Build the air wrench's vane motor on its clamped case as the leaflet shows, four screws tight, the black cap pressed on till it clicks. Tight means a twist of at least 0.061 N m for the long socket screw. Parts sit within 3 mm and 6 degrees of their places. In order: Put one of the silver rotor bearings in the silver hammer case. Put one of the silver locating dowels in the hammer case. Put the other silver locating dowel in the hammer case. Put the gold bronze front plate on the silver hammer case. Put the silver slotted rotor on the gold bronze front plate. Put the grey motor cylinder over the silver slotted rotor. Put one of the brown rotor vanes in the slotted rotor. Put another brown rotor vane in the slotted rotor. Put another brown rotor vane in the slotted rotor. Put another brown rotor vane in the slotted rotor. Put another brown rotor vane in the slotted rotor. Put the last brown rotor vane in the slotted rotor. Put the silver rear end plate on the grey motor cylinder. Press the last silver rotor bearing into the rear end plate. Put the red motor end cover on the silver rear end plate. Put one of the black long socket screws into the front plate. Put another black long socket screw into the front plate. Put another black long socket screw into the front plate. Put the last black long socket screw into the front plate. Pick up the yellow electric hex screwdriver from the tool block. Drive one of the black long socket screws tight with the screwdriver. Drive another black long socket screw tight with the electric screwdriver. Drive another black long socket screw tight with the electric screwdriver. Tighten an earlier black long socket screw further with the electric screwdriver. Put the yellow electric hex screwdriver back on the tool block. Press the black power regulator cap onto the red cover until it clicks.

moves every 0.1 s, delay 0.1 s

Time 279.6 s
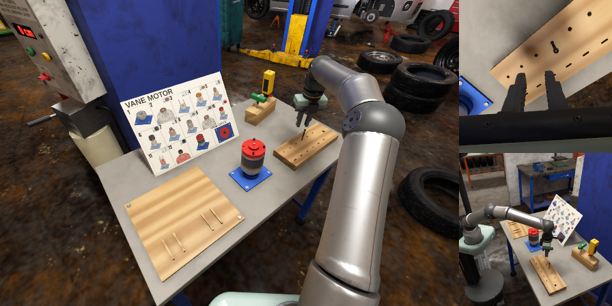C545 R577633423499600500600501499024e566569333 E502545

R513520511500514499500
R505512505500507500500
R501504502
hold
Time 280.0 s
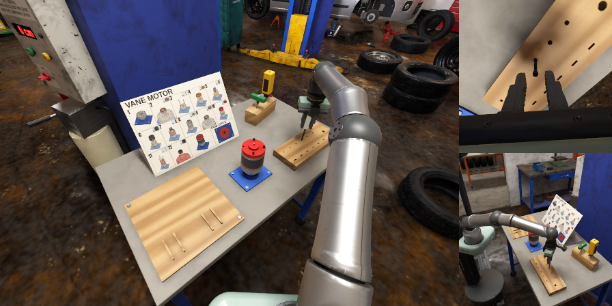C545 R580639426500600499599500486024e566576337 E502545

hold
R500505499
R500511499501500499500
R501511500
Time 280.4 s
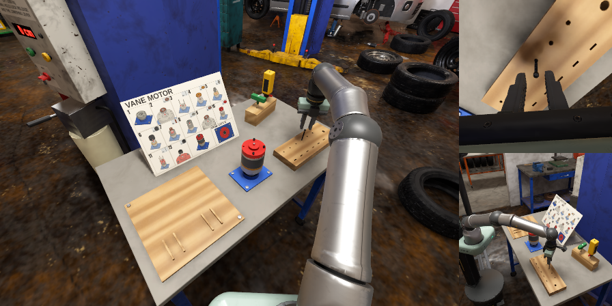C545 R580641426500600500599500486024e567575337 E502545

R501507500
R500505500
hold
R500500500
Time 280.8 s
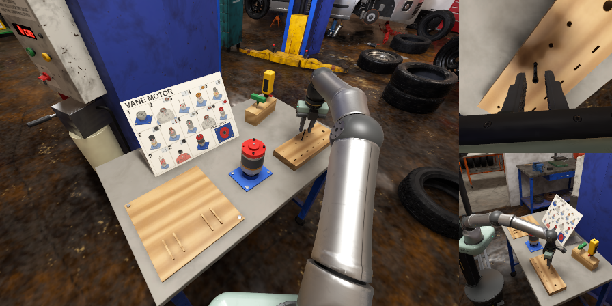C545 R580643426501600500599500486024e567575337 E502545

R500500500500500500476
hold
R500500500
hold
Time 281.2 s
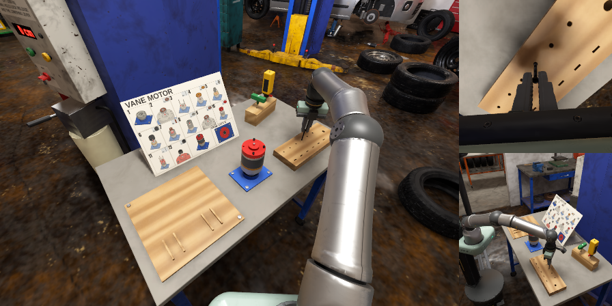C545 R580643426501600500599500486007e567575337 E502545

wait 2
R500493500
R500485500
R500479500
R499476500500499500500
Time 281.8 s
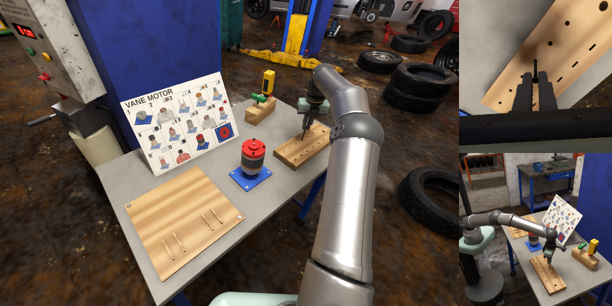C545 R580637426501600501599500486007e566574336 E502545

R494466497500491500500e499492496
R488458492500483500500
R476460484499479500500
R463468478499477500500
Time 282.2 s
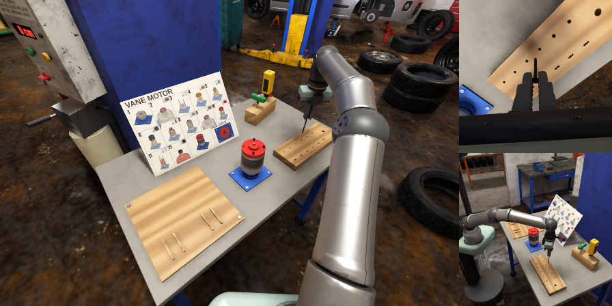C545 R574621422501600500600499508007e565566332 E502545

R456475474500478500500
R454480471500479501500
R453482471499480501500
R453482472499480500500
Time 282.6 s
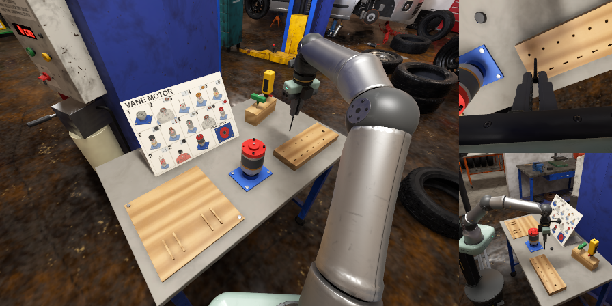C545 R557612412500600501593499537007e561552323 E502545

R453482472500479500500
R453482471500479501500
R453481471499480501500
R453481472499480500500e489485482
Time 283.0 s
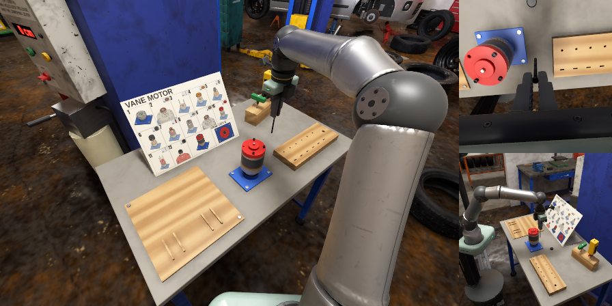C545 R533603398500600501574500567007e553539309 E502545

R453482472500479500500e490487483
R456486473500479501500
R465501479499479501500
R476516486499481500500
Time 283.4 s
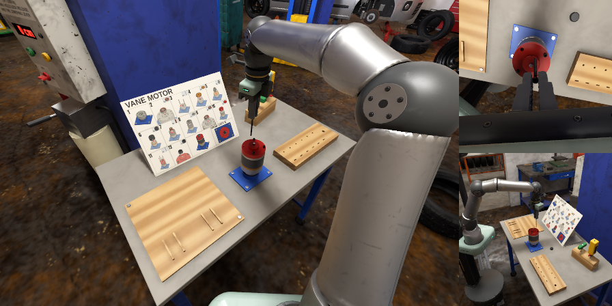C545 R515598387500600501552499586007e550535304 E502545

R489518493500489500500
R497511498
R500505500
hold
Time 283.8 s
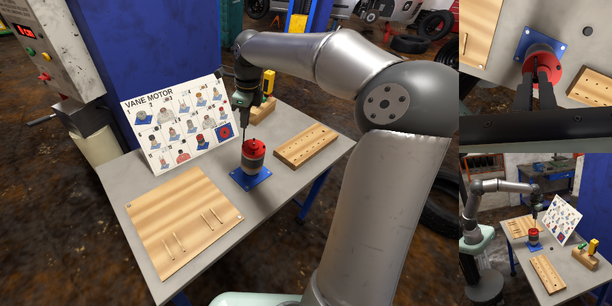C545 R511604384500600501539500592007e549534303 E502545

hold
hold
R501503500
R502505500499499500500
R501506500
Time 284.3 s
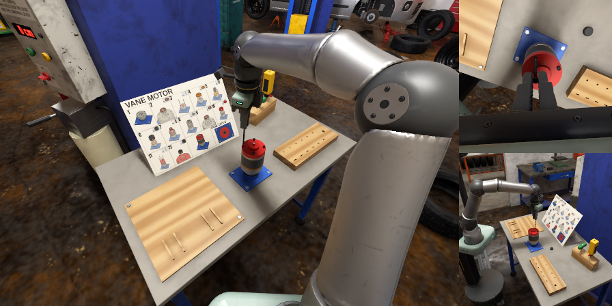C545 R511605384500600501540500592007e549534303 E502545

R500508500
R500513500
R500519500
R500523500
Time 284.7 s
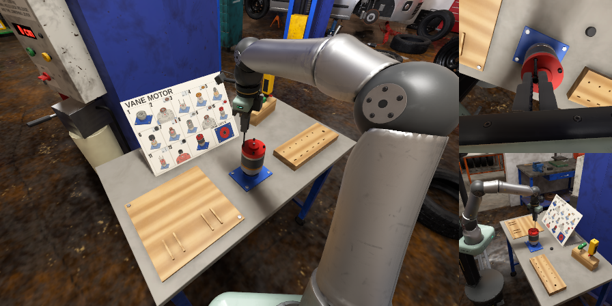C545 R511610384500600500539500592007e550535305 E502545

R500524500
R501524500
R500523499
R500518499
